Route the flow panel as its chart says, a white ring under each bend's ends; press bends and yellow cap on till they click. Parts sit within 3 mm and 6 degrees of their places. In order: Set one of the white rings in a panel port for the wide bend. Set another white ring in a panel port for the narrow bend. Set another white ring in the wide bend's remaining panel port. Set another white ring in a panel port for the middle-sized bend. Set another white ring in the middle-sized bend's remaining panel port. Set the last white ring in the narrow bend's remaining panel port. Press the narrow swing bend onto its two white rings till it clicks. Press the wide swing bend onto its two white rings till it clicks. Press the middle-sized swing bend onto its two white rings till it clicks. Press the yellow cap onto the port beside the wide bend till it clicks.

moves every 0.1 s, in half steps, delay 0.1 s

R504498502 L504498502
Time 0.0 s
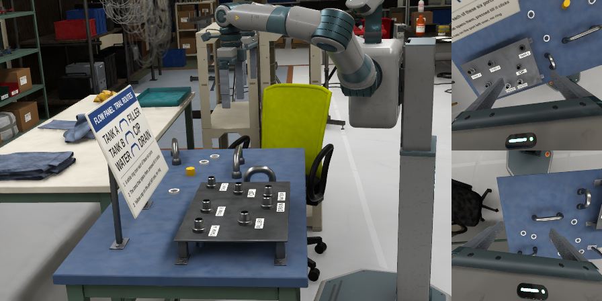C516 R515601838500600500468500405128e555547912 L500596716500600500532500595128e570539669

B500502503
B501509510
B503519520
B504528530
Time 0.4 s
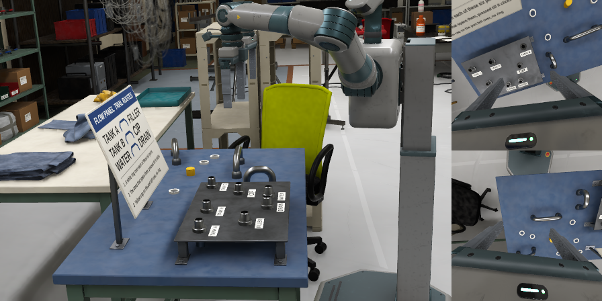C516 R513600832500600500471500404128e550547906 L501596710500600499529501596128e573539664

B504536540
B504544548
L504498496 B505551555
B505556561
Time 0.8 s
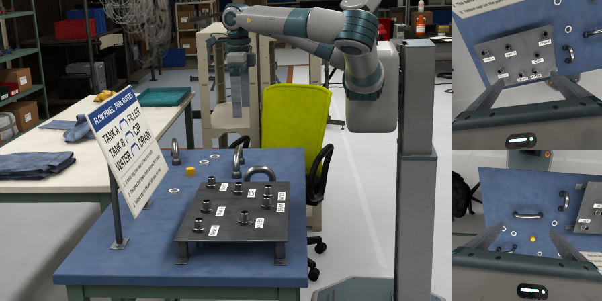C516 R503601796500600500484500401128e530547875 L509596673501600500516500599128e586539639

B505559565
B505562568
B505563570
R504498502 B505563570
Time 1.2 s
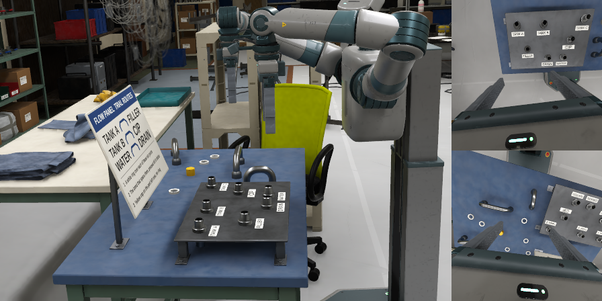C516 R498601744500600500505500400128e509547827 L529596624501600500495500600128e612539606

B505562569
B505559565
B505554560
B504549554
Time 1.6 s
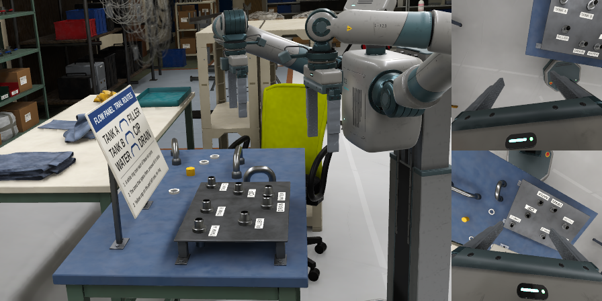C516 R505601693500600501524501403128e499547777 L558597582500600500476500597128e642539581

B504542547
B504534538
B503526529
B502517519
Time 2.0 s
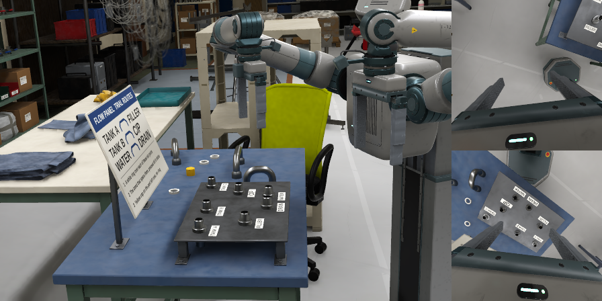C516 R513601663500600501535501406128e497547747 L579596559500600500465500594128e663539568

B501508509
hold
hold
hold
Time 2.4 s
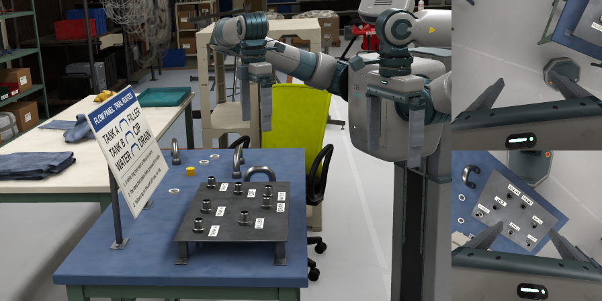C516 R514601660500600500537500407128e497547743 L582596558501600500463500593128e666538567

hold
hold
hold
hold
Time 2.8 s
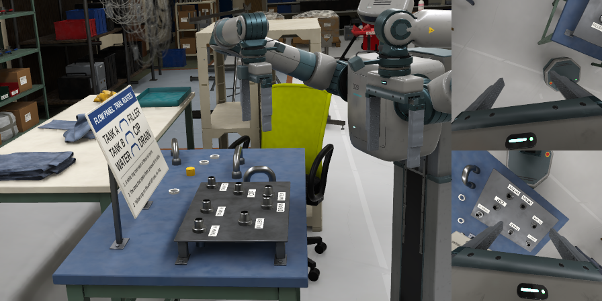C516 R515601659500600500537500407128e498547742 L582597556501600500463500593128e666539567

hold
hold
hold
hold
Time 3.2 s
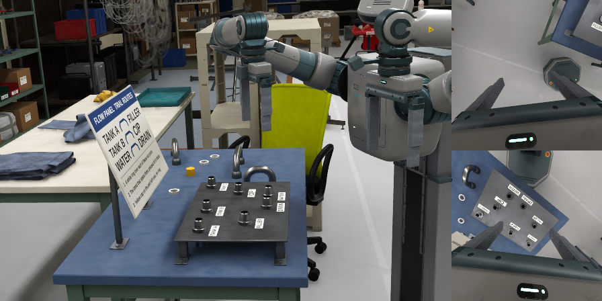C516 R515601660500600500537500407128e498547742 L582596557501600500463500593128e666539567

R497506516500500500460
R493518532500500500460
R482536561500500500460
R475552585500500500467
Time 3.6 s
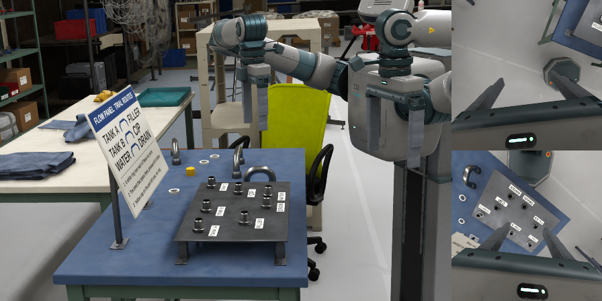C516 R513603664500600500537500407082e496549746 L582596557501600500463500593128e666539567

R468564605
R465570615e470550611
R465572619e475552619
R465574619e483552619
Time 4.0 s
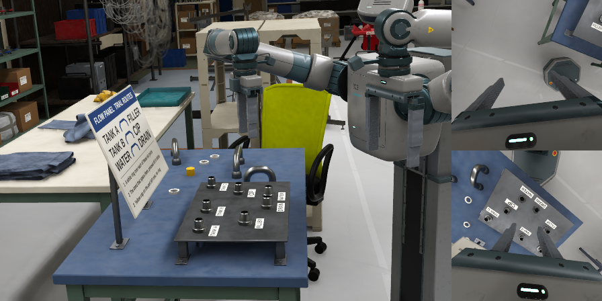C516 R507615682500600500537500407058e490557765 L582596557501600500463500593128e666539567

R465574619e489556620
R465574619e495560620
R463574619500500500500e503558620
R465574621e511558621
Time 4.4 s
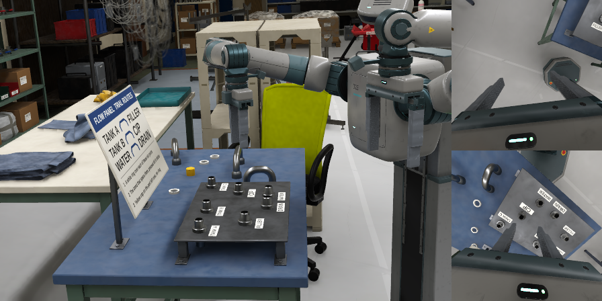C516 R501628701500600500537500407058e489567786 L582596557501600500463500593128e666539567

R465576621e519554621
R465574619
R465574619
R463574619
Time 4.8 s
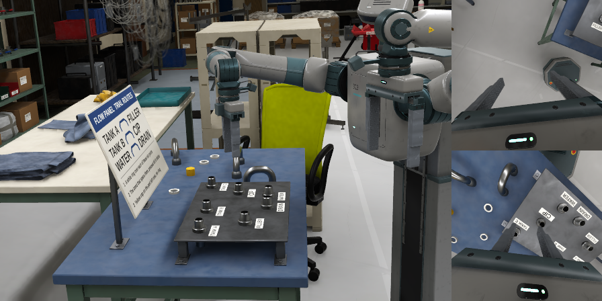C516 R495641721500600500537500407058e493576806 L582596557501600500463500593128e666539567

R463574619
R463576619
R465576619e556544600
R465578617e558534592
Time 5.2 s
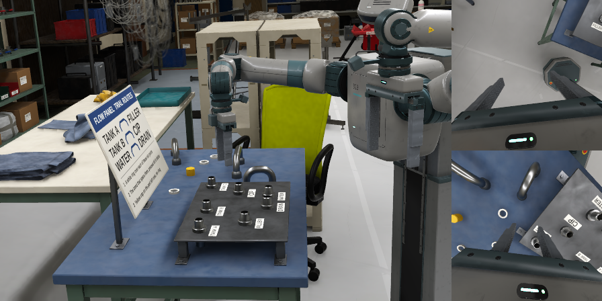C516 R488654741500600500537500407058e502585825 L582596557501600500463500593128e666539567

R468580609
R472582597
R479570571
R486554545
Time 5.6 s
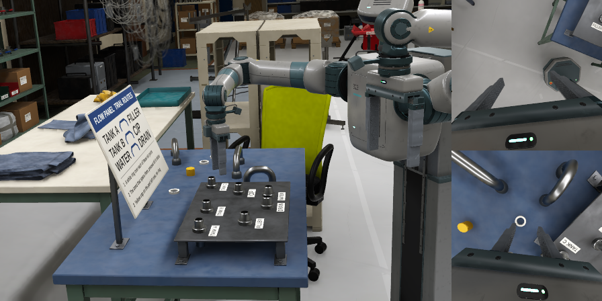C516 R483668757500600500537499407058e511591837 L582596557501600500463500593128e666539567

R493530522
R500514508
hold
hold
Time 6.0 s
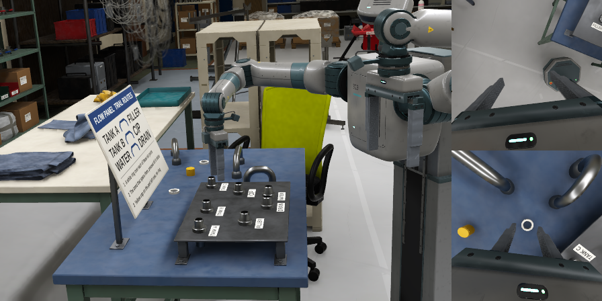C516 R482672760500600500537500407058e512592839 L582596557501600500463500593128e666539567

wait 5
R502496500
hold
hold
R502498502
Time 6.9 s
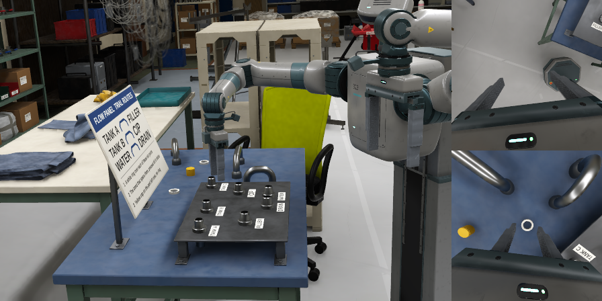C516 R482671760500600500537500407058e512592839 L582596557501600500463500593128e666539567

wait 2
R504508500
R504518500
R506530500
R504538500
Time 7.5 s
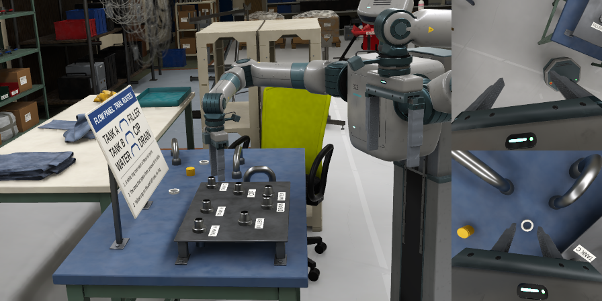C516 R482673760500600500537500407058e512593839 L582596557501600500463500593128e666539567

R502536500
R502530500
R502518500
R502508500
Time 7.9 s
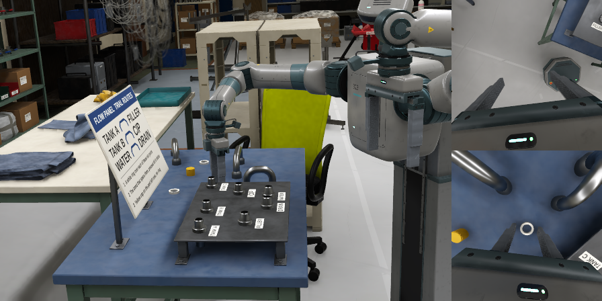C516 R483679760500600500537500407058e512595838 L582596557501600500463500593128e666539567

hold
R502500502500500500472
hold
hold
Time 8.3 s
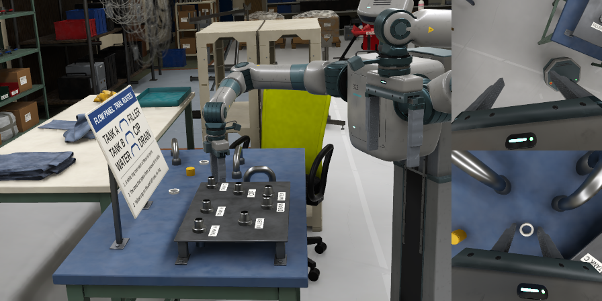C516 R483680760500600500537500407040e511596838 L582596557501600500463500593128e666539567

hold
hold
R502498500500500500493
R502498500500500500504
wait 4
R500486502
R500470498
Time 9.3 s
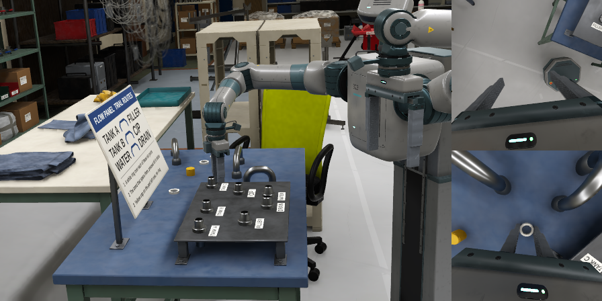C516 R483680760500600500537500407036e511595838 L582596557501600500463500593128e666539567

R497444478
R496424456e471470467
R493414430e454466444
R489412414e447462428
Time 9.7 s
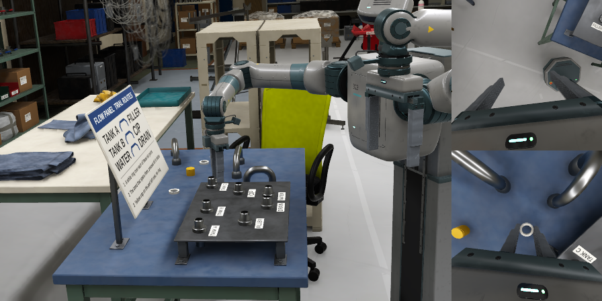C516 R482671755500600500537500407036e508591834 L582596557501600500463500593128e666539567

R488416401e441464414
R486418395e442464406
R486424391e444466400
R487430387e448466396
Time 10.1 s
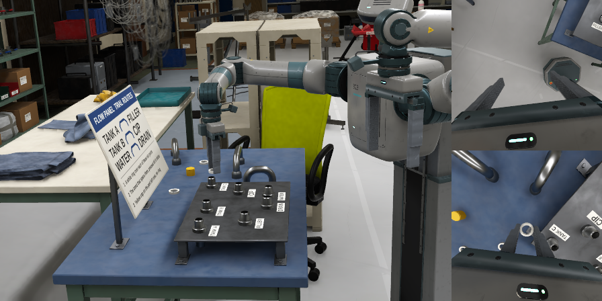C516 R480657739500600500537500407036e498585819 L582596557501600500463500593128e666539567

R487442383e452466390
R485450379
R483464375
R483474371
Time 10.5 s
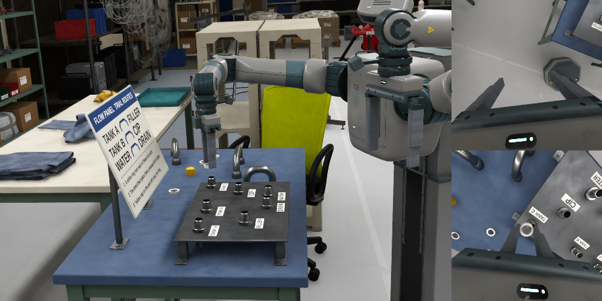C516 R477647719500600501537500407036e491580799 L582596557501600500463500593128e666539567

R483490371
R483502371
R485514373
R483520373
